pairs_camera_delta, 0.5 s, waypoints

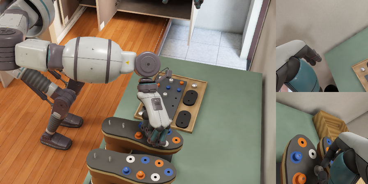R 37 159 1108, -26 79 55, 43 61 -67, 2, tips 24 41 134, 27 72 135, 9 56 80. L 187 -385 1432, 0 73 69, -97 -18 19, 119, tips 22 14 152, 30 -130 154, 6 -130 154. Base. Camera 1052, 0 -73 -69

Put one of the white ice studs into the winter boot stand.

R: position x=+0 y=+1 z=+1 rotation rx=+0.0 ry=+0.0 rz=+0.0 grip=+9 thumb thumb_x=+0 thumb_y=-7 thumb_z=+0 index index_x=-1 index_y=+9 index_z=+0 middle middle_x=+0 middle_y=-1 middle_z=+4 | L: position x=+0 y=+0 z=+0 | base forward=-1 left=+1 turn_left=+0.0
